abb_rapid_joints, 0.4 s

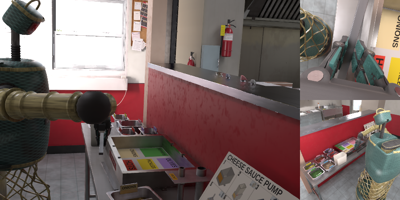R joints 98 29 81 133 91 59 1, 440 117 119, -10 37 -92, 97 22 -1, 19. Torso joints 578. Camera 825 -1534 630, -9 98 -17, 99 9 4
MoveAbsJ [97.5,28.6,81.0,133.1,91.4,58.9,1.0], vmax, fine, tool0;
g_MoveTo 19.4;
Set_torso [578.3];

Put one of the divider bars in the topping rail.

MoveAbsJ [98.8,28.0,81.6,130.2,88.5,58.2,18.1], vmax, fine, tool0;
g_MoveTo 0.4;
Set_torso [577.0];
